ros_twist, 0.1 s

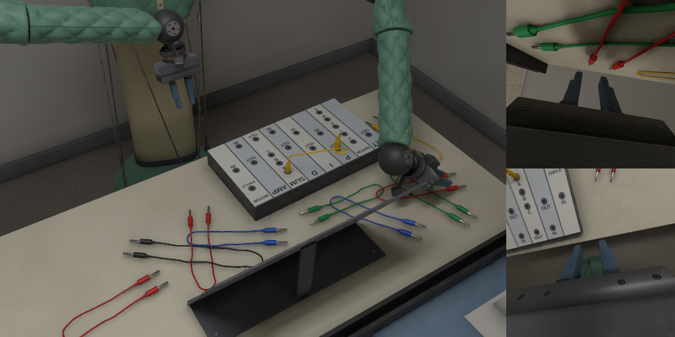R 565 74 1033, 30 10 -95, 33 -94 0, 29. L 837 753 857, -5 82 -57, -100 -7 0, 29. Camera 1775 8 1938, -70 15 -70, 21 98 0

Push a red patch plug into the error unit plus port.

right_twist: {linear: {x: 0.000, y: 0.000, z: 0.000}, angular: {x: 0.00, y: 0.00, z: 0.00}}
right_gripper: {position: 0.029}
left_twist: {linear: {x: -0.003, y: 0.052, z: -0.062}, angular: {x: -0.01, y: 0.00, z: -0.09}}
left_gripper: {position: 0.029}
